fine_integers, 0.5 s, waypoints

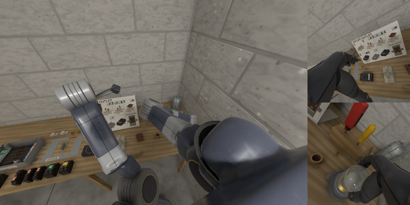R 396 -485 125, 0 0 -100, 96 -29 0, 66, tips 15 6 124, 24 87 125, 6 87 125, -10 41 57, -22 41 51. L 492 -32 470, 0 0 -100, -100 0 0, 96, tips 15 12 123, 21 -106 124, 4 -106 125, -13 -107 122, -28 -104 102. Base. Camera 100 -51 836, 60 -44 -67, -59 -81 0
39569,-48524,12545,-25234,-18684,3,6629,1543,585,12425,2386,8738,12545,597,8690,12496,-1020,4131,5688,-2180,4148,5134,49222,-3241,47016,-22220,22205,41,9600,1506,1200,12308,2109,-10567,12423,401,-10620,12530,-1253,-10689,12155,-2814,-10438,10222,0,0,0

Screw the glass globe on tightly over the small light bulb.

39653,-48525,12324,-31230,-3133,8,5164,1661,3483,12033,2286,7638,12545,597,7490,12296,-1058,4161,5675,-2150,4165,5079,49294,-3250,46965,-22217,22209,43,9600,1506,1200,12308,2109,-10567,12423,401,-10621,12530,-1253,-10689,12154,-2814,-10438,10222,-13,3,1
